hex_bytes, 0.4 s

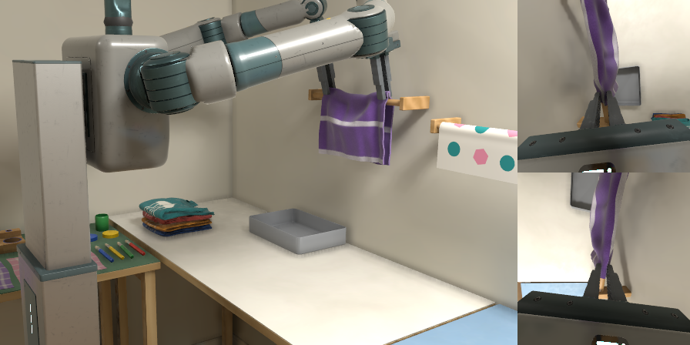R 356 109 1647, 21 97 14, 80 -26 54, 14. L 223 109 1846, 22 96 15, -80 27 -53, 15. Base. Camera 631, 0 20 98, 100 -1 0

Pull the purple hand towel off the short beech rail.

7FD8057EC800800800EB38047FF7E7800800800E80800800800
